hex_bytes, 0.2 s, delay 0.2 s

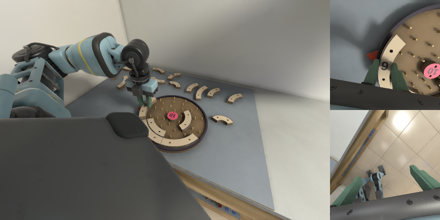R 376 226 -202, 0 100 0, 47 0 -88, 110. L -86 337 350, 0 100 0, 93 0 -36, 28. Base. Head 52 47. Camera 407, 0 73 68, 100 0 0

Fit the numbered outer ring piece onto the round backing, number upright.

8008008008008008000008037FF866800800800C50800800800800800
